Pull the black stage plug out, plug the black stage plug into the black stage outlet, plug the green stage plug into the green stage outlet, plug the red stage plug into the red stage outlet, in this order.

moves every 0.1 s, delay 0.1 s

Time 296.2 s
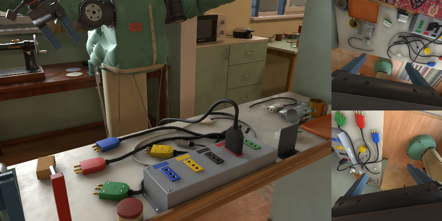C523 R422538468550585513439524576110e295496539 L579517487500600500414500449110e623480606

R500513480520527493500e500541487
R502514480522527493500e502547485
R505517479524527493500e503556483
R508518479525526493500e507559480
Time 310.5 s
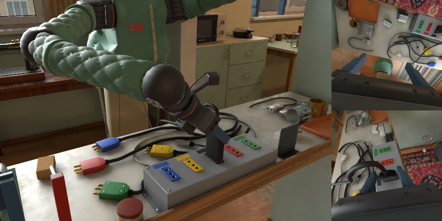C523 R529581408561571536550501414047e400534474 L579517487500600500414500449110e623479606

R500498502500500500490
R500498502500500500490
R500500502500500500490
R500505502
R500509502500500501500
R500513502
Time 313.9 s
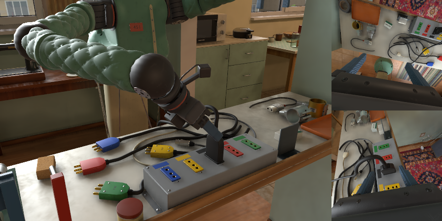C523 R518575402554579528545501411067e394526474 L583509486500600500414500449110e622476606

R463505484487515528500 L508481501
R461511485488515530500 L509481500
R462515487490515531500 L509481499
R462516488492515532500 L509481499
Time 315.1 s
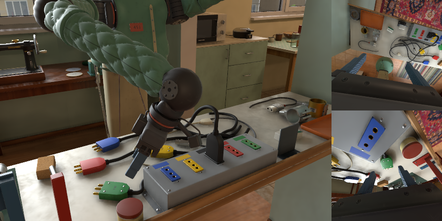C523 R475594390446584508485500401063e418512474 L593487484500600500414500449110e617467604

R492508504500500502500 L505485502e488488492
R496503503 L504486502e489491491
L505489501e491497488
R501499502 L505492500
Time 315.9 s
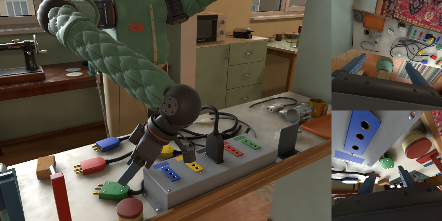C523 R473597391443582509484500401063e417513474 L597480483500600500414500449110e614461605

hold
hold
hold
R500499501
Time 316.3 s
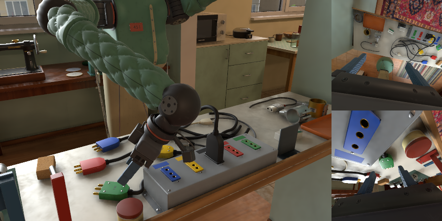C523 R473597391443582509484500401063e417513474 L596480483500600500414500449110e614461605

L501498503
hold
L500497504
hold
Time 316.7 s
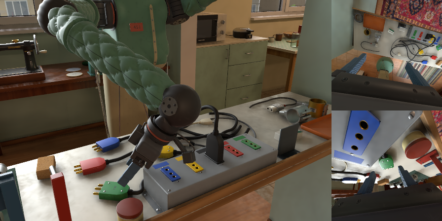C523 R473597391443582509484500401063e417513474 L597480484500600500414500449110e614461605

hold
hold
R496503503
R492509503
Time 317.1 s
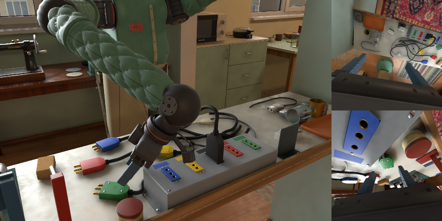C523 R472598391443582509484500401063e417514474 L597479484500600500414500449110e614461605

R489513503
R489514504
R487514504
R487515503
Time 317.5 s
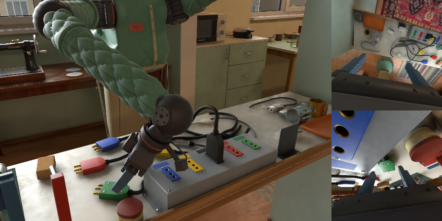C523 R467605392443582509484500401063e413516473 L597479484500600500414500449110e614461605

R490513503
R493509503
R495504503
hold
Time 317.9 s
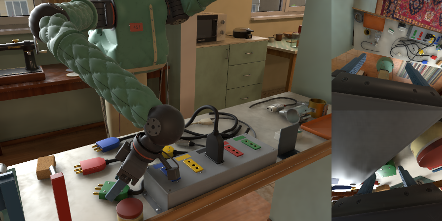C523 R464609392444582509484500401063e410518473 L597479484500600500414500449110e614461605

hold
R498500501500500501485 L500499501
hold
R498500501
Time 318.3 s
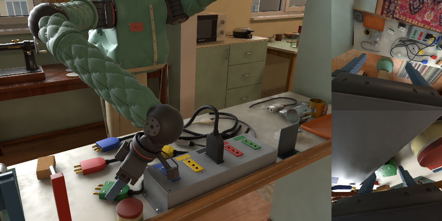C523 R464609393444582509484500401062e410518473 L597479484500600500414500449110e614461605

hold
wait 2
R494500499
R486500494501500503500e519509501
R478500489501500506500e522512501
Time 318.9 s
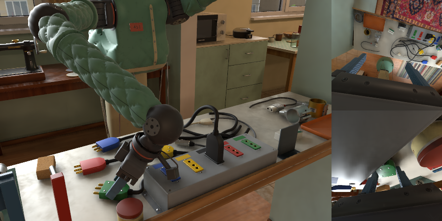C523 R462609391443582509485500401050e410518473 L597479484500600500414500449110e614461605

R473500486501501510500
R474500486501501511500
R480498490501500509500
R488498495501499506500
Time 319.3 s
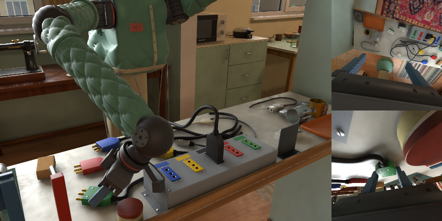C523 R452610385433574511484500401050e415521473 L597480483500600500414500449110e614461605

hold
R498498502
hold
R500498502500500500490
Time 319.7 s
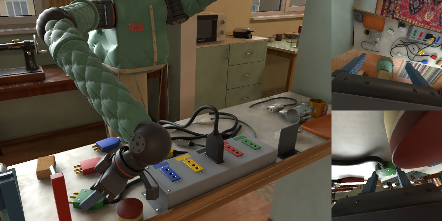C523 R450610385432572511484500401050e415521473 L597479484500600500414500449110e614461605

R500498502500500500490
R500498502500500500490 L500499502
hold
hold
hold
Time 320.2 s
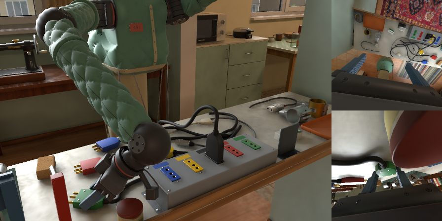C523 R451610385432572511484500401049e415521473 L597479484500600500414500449110e614461605

hold
hold
R500499502
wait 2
R500490501
R501479502
R504465505
R508456510500500501500
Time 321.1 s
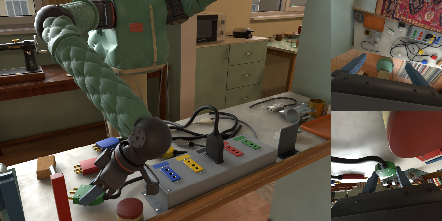C523 R451603385432572511484500401049e413517473 L597480483500600500414500449110e614461605

R514451517505495502500
R519451521511490503500
R521457522517485504500
R520465520521481504500
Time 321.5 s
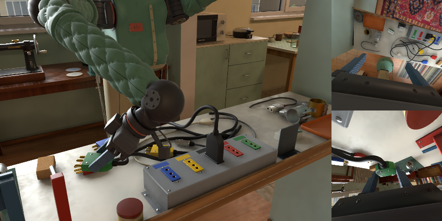C523 R460582393427567511501518402049e413506474 L597479484500600500414500449110e614461605

R519470519522479505500
R519470520522479505500e529490504
R521471522522479505500e534484506
R521472522522479505500e536481508
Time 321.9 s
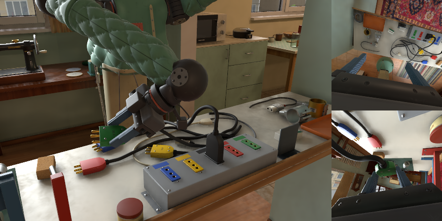C523 R467572400421560508525545415049e419497476 L597480483500600500414500449110e614461605

R524473524523478505500e538480510
R524475523522479505500e536481511
R525478522522479505500e535486510
R526480522523479504500e533490509
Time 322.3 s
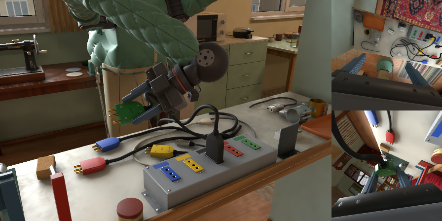C523 R477562409415553501544572446049e429484481 L597479484500600500414500449110e614461605

R526482523523479504500e531492509
R526483523522479505500e529493509
R528485524522478505500e528496508
R528488523522479504500e526500507
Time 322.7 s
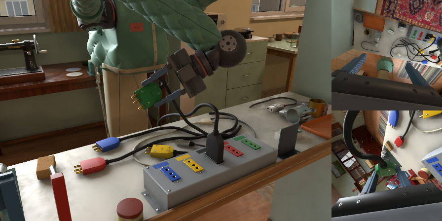C523 R491556419413549488550587493049e436476485 L597480484500600500414500449110e614461605

R529490523523479505500
R530491523523479505500
R531495522522479504500
R531498521522478504500
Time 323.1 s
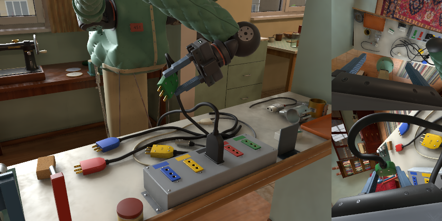C523 R504553428416549477539584536049e443473488 L597480484500600500414500449110e614461605

R531500521523478505500
R533502521523479505500
R533505519522479505500
R533508517522479504500
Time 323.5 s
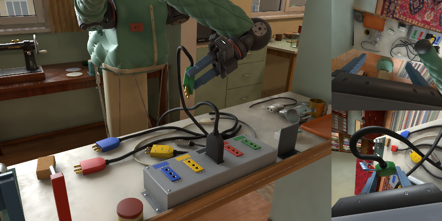C523 R519555436421552468516568571049e450473490 L597480484500600500414500449110e614461605

R532511515522479504500
R533514513523478504500
R533516510522478505500e530521505
R532519506522479505500
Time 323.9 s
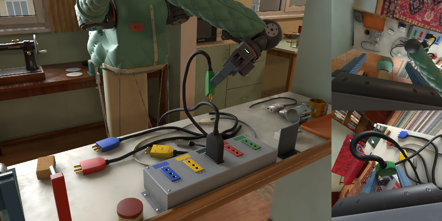C523 R534562440429559463487541590049e458477491 L597480484500600500414500449110e614461605

R532520502522479504500
R531523496522478504500
R529524488522478504500
R528525481520480504500
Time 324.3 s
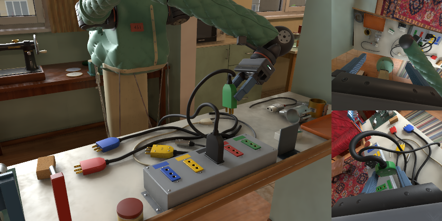C523 R548573437437568463456508590049e466486492 L597480484500600500414500449110e614461605

R525523474513487503500
R521520471506493501500
R514513476
R507507483
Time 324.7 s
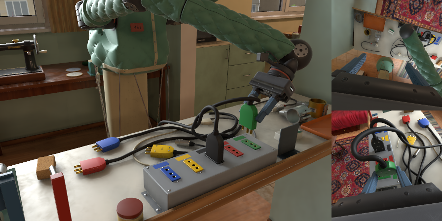C523 R556581426439570464448499586049e477499494 L597480484500600500414500449110e614461605

R502503491
R499500496
hold
hold
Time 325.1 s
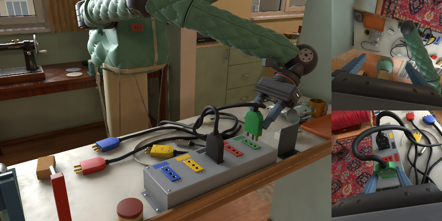C523 R557582424439570463448500586049e479502495 L597479484500600500414500449110e614461605

hold
hold
hold
hold
R497500499
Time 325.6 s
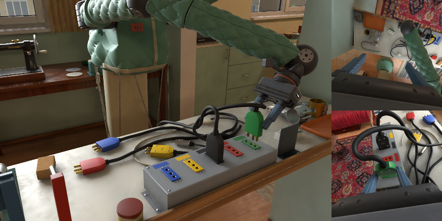C523 R557582424439570463448500586049e479502495 L597480484500600500414500449110e614461605

R496502498500499501500
R497504499
R498504500
R498504501
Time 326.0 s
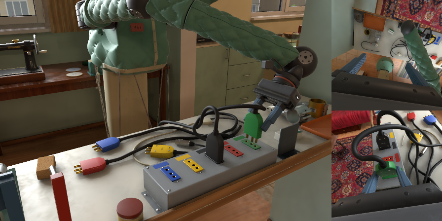C523 R557584424439570463448500585049e479503495 L597480484500600500414500449110e614461605

R498504501
R498505501
R498506501
R499507501500500499500
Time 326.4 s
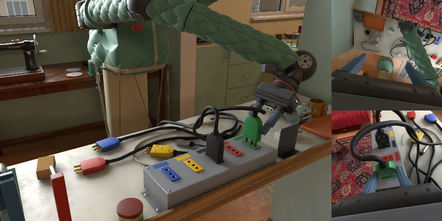C523 R556586424439570463448499585049e479505495 L597480484500600500414500449110e614461605

R499509501
R499510501
R499510501
R499509501501499498500
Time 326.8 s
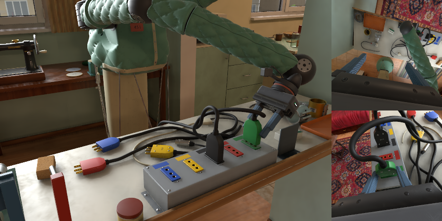C523 R556588424438569463449500586049e481507495 L597479484500600500414500449110e613461605

hold
R498503500501499499500
R498499500501499499510
R498498500501499499508
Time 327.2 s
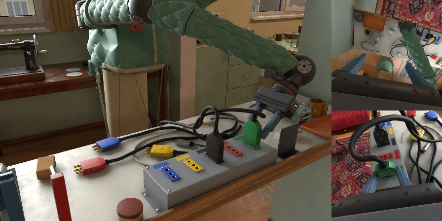C523 R556589424438569463448500586053e481507495 L597480484500600500414500449110e613461605

hold
hold
R497494502
R496489501
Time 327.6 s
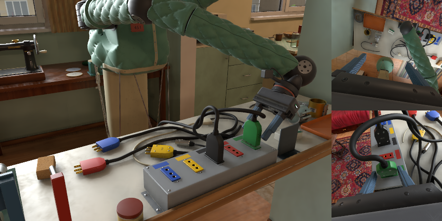C523 R556589423439570463448500585057e479506494 L597480484500600500414500449110e614461605

R494484499
R493482497
R494484497
R496490499
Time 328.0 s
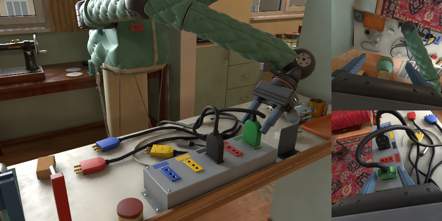C523 R555582423439570463448500585057e477502494 L597479484500600500414500449110e614461605

hold
hold
R498498501500500500460
R498499500500500500460
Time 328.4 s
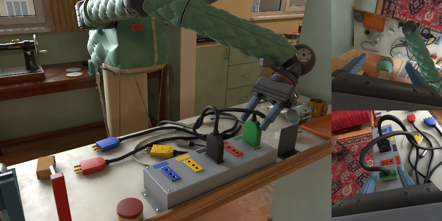C523 R554581423439570463448500585056e477501494 L597480484500600500414500449110e614461605

R498499500500500500460
R498499500500500500490
R498500500500500500490
R498504500500500499490
R498509501
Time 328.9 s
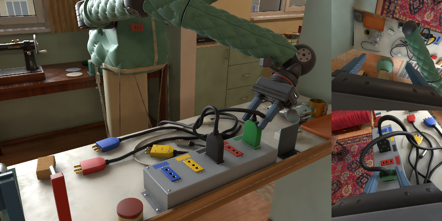C523 R554581422439570463448500585046e477501494 L597479484500600500414500449110e614461605

R498512501
R498515500
R498516500
R498516500502500498500
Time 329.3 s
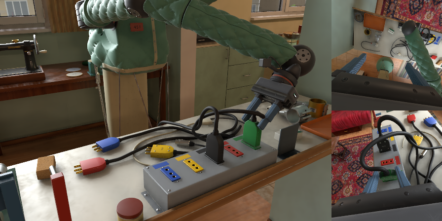C523 R554582423439569462448500585046e478503494 L597479485500600500414500449110e613461604

R498514500
hold
R498510500501500498500
R498505500501500499500
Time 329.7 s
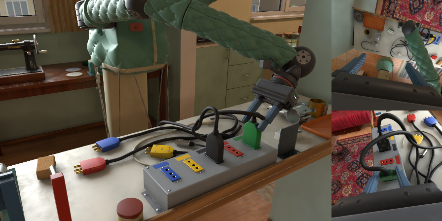C523 R554582423439569463448500585046e478504494 L597479484500600500414500449110e613461604

R498502500
R498499500500500499500
hold
R498498500
